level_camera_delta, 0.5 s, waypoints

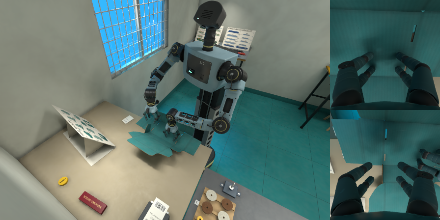R -99 802 795, -2 99 -10, 86 -4 -51, 53, tips 18 -34 131, 19 34 131, -19 35 131, -19 -34 131. L 46 894 709, 0 100 0, 83 0 -55, 45, tips 18 30 131, 19 -31 131, -19 -31 131, -19 31 131. Base. Camera 1711, 0 67 75, 100 0 0

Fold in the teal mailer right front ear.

R522491641498574496499t500500500i500500500m500499500r500500500 L501507500500500500502t501501501i500499501m500501500r500497500 B500500500
